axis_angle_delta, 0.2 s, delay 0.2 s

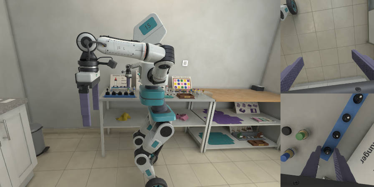R 232 -639 72, 0 0 -100, 35 -94 0, 32. L 386 600 244, 0 0 -100, 0 100 0, 128. Base. Camera 254 1079 469, -11 -96 -28, -99 10 4

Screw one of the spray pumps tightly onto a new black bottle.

right position: 0.0 0.0 -0.2; rotation: -0.49 -0.86 -0.12 0.1
left position: 0.0 0.0 0.0
